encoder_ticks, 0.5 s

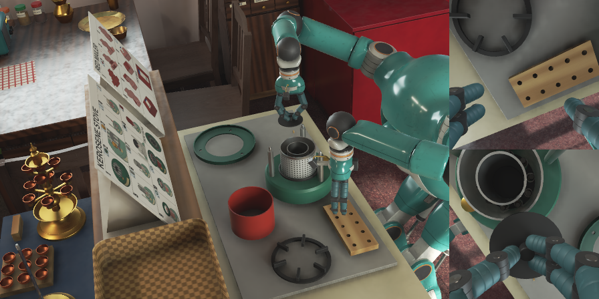R joints 129 71 -70 114 113 -99 102, 436 -149 231, 1 -1 -100, 89 -45 1, 5, tips 0 -12 146, 12 10 146, -12 11 147. L joints 140 86 -92 118 -66 90 -60, 437 235 201, -2 0 -100, -50 -87 1, 80, tips 0 49 145, 12 -47 147, -12 -47 147. Torso joints 356. Base. Camera 929 1283 1245, -15 -79 -60, -96 26 -11
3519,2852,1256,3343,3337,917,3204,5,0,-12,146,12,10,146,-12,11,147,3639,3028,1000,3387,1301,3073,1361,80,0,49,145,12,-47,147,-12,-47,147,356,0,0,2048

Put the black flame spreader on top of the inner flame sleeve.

3520,2697,1224,3292,3291,965,3289,0,0,-8,145,12,7,145,-12,6,146,3639,3028,1000,3388,1301,3072,1362,80,0,49,145,12,-48,147,-12,-48,147,357,0,0,2048
